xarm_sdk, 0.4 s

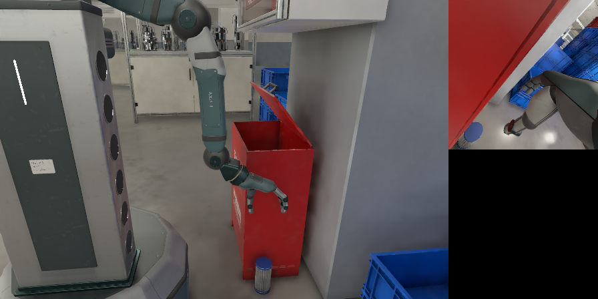R -10 -535 365, 3 -21 -98, -24 -95 20, 84, tips 15 -3 124, 21 96 125, 4 96 125. Camera -716 -330 838, 93 -9 -36, -10 -99 0
arm.set_servo_cartesian([-10.0, -534.9, 364.9, 168.4, -4.5, -13.3])
arm.set_gripper_position(742)
arm.move_thumb(15.0, -2.5, 124.2)
arm.move_index(21.1, 96.4, 125.3)
arm.move_middle(4.2, 96.2, 125.3)

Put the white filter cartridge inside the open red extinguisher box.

arm.set_servo_cartesian([-10.7, -534.6, 332.7, 168.4, -4.5, -13.3])
arm.set_gripper_position(741)
arm.move_thumb(15.2, -3.1, 124.6)
arm.move_index(21.1, 96.2, 124.7)
arm.move_middle(4.1, 96.4, 125.3)
